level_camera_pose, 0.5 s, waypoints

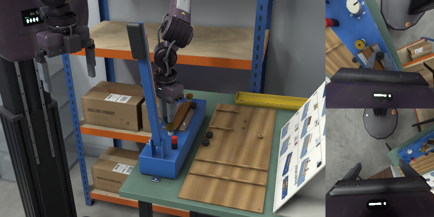R -232 352 843, 0 100 0, 72 0 69, 110. L -4 589 1074, 0 100 0, -64 0 77, 23. Base. Camera 676, -1 46 89, 100 3 0
R442588461500600500572500569110 L499647518500600500436500577023 B500500500

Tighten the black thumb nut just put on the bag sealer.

L499647518500600500427500568033
